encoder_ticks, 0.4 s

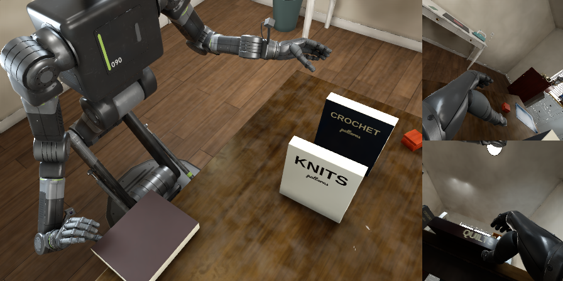R joints -15 5 47 56 142 -110 -127, 215 -351 21, 89 45 0, 0 0 100, 62, tips 15 8 124, 21 85 125, 4 85 125, -12 86 122, -27 88 109. L joints -7 33 4 127 -27 -64 138, 460 431 242, 97 0 -24, 0 -100 0, 91, tips 15 7 125, 21 -100 126, 4 -100 126, -13 -100 121, -28 -100 105. Torso joints 295. Camera 758 -452 887, -43 49 -76, 79 62 -5
1881,2100,2578,2688,3668,801,607,62,15,8,124,21,85,125,4,85,125,-12,86,122,-27,88,109,1966,2418,2095,3493,1737,1314,3620,91,15,7,125,21,-100,126,4,-100,126,-13,-100,121,-28,-100,105,295

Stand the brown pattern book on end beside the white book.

1896,2089,2571,2698,3656,820,603,50,15,15,124,21,80,125,4,80,125,-12,81,122,-27,83,109,1967,2418,2094,3492,1737,1315,3620,91,15,7,125,21,-100,126,4,-100,126,-13,-100,121,-28,-100,105,295
